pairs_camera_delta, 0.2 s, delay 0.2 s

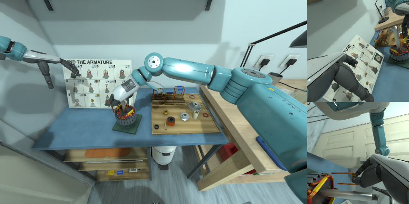R -157 5 428, -58 42 70, -57 41 -71, 0, tips 15 40 124, 16 55 125, 6 45 62. L -402 -103 466, 15 75 65, -57 60 -56, 96, tips 15 12 123, 21 -106 124, 4 -106 125. Base. Head -12 42. Camera 1303, 0 -74 -67

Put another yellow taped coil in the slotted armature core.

R: position x=+2 y=+6 z=+10 grip=+1 thumb thumb_x=+1 thumb_y=+7 thumb_z=-2 index index_x=+1 index_y=-6 index_z=-2 middle middle_x=+0 middle_y=+0 middle_z=+0 | L: position x=+0 y=+0 z=+0 | base forward=+0 left=+0 turn_left=+0.0
